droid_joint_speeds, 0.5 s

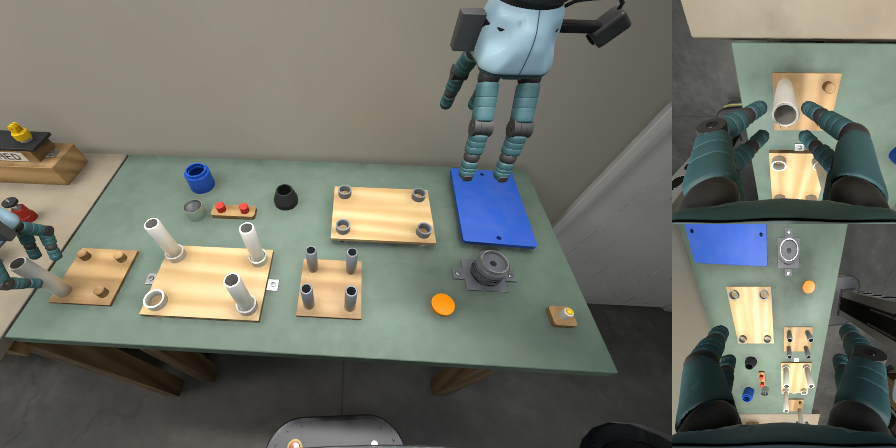R joints 135 44 -109 102 -57 97 59, 426 -176 331, 0 0 -100, -100 9 0, 112, tips 19 -66 131, 19 66 131, -19 66 131, -19 -66 131. L joints 111 93 -115 103 -92 87 5, 389 489 108, 0 1 -100, 100 -9 0, 35, tips 19 26 131, 19 -25 131, -19 -25 131, -19 25 131. Torso joints 704. Base. Camera 127 -1 556, 60 -2 -80, -4 -100 0

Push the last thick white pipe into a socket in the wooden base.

[0.00, 0.00, 0.00, 0.00, 0.00, 0.00, 0.00, 0.00, 0.000, 0.000, 0.000, 0.000, 0.000, 0.000, 0.000, 0.000, 0.000, 0.000, 0.000, 0.000, 0.02, 0.00, 0.02, 0.00, 0.01, 0.04, 0.00, 0.93, 0.000, -0.020, -0.005, 0.000, 0.027, -0.008, 0.000, 0.024, -0.006, 0.000, -0.024, -0.006, 0.000, 0.000, 0.000, 0.000]
